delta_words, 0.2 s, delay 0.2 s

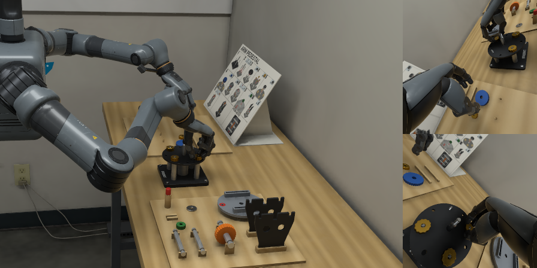R 35 769 1666, 1 100 2, 87 -1 49, 14, tips 13 31 123, 25 60 124, 6 64 124, -14 43 56. L -38 728 1910, 0 100 0, -90 0 44, 49, tips 17 -14 123, 27 -80 125, 6 -80 125, -13 -40 66. Base. Camera 1723, 2 39 92, 100 -6 0

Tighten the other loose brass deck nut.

R right 1 up 2 cw 1 open 4t499497500i500503500m500501500r500500501 L right 9 down 31 away 26 tipnear 1 cw 6 tipright 1 close 10t500494500i500504499m500505500r500500500 B500500500
